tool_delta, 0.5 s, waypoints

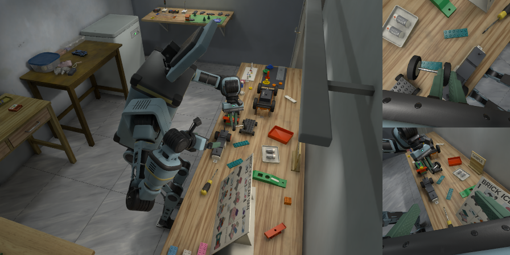R 30 775 841, 55 56 61, 78 -8 -62, 110. L 196 960 1170, 6 93 -37, -99 1 -13, 12. Base. Camera 1127, -3 64 77, 100 4 0

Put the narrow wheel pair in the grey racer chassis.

R500500500 L486597532483501539495 B500500500
